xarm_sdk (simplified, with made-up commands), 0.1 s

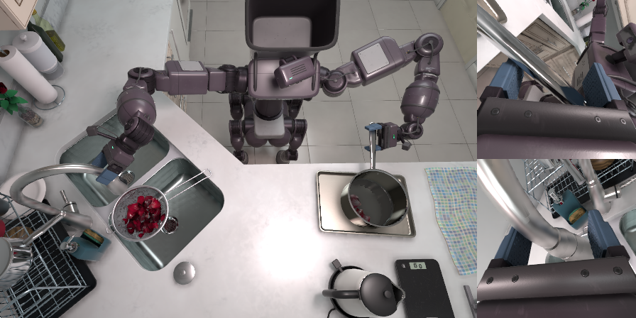R 720 -630 1258, 62 -71 -35, -78 -49 -39, 75. L 506 342 1054, 14 -99 -8, -68 -15 72, 79. Camera 1037 -215 2044, -41 1 -91, 2 100 1
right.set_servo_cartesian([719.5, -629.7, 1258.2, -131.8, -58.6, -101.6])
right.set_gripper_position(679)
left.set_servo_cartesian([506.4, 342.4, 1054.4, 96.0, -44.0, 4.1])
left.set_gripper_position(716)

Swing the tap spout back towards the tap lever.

right.set_servo_cartesian([694.9, -652.4, 1256.0, -130.6, -58.8, -98.4])
left.set_servo_cartesian([504.8, 341.7, 1052.1, 94.8, -49.1, 5.0])
left.set_gripper_position(669)
